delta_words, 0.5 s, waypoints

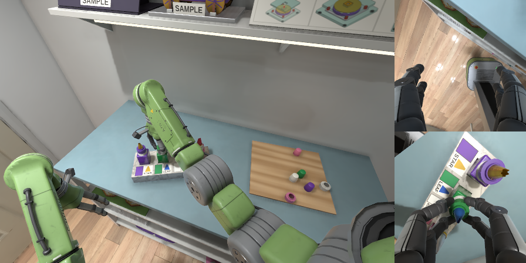R -147 544 454, 0 100 0, -68 0 73, 16, tips 19 -17 146, 18 15 145, -18 10 144, -18 -13 146. L -390 603 217, 0 100 0, 99 0 17, 126, tips 18 74 147, 18 -74 147, -18 -74 147, -18 74 147. Base. Head -10 45. Camera 677, 0 71 71, 100 0 0

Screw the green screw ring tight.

R down 1 cw 58 close 15t499508497i500486494m500491496r500512495 L right 0 tipaway 0 B500500500
